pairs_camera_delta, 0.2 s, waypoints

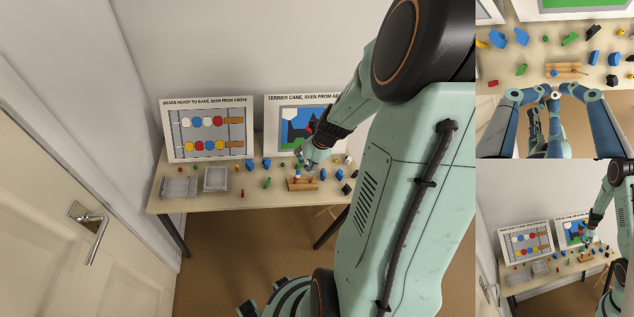R 252 14 737, 0 43 90, 88 43 -21, 16, tips 0 -16 146, 14 8 147, -13 8 145. Base. Camera 1519, 0 -66 -75

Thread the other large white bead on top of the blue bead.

position x=-1 y=-3 z=+10 grip=-15 thumb thumb_x=+0 thumb_y=+5 thumb_z=-2 index index_x=-7 index_y=-5 index_z=-4 middle middle_x=+7 middle_y=-3 middle_z=-3 | base forward=+0 left=+0 turn_left=+0.0
